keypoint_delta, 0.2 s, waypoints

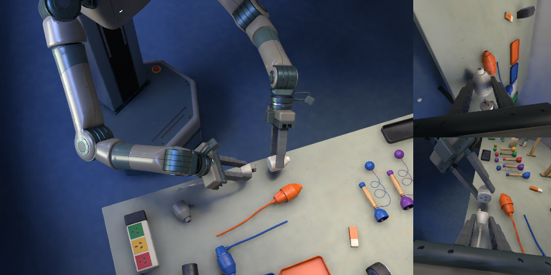R 67 1313 633, 72 67 20, 27 0 -96, 34. L 168 1315 664, -7 68 -73, 19 -71 -68, 46. Camera 1385, -3 87 50, 100 4 0

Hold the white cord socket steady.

R495499499509500468491501533 L501500500499507507502493494
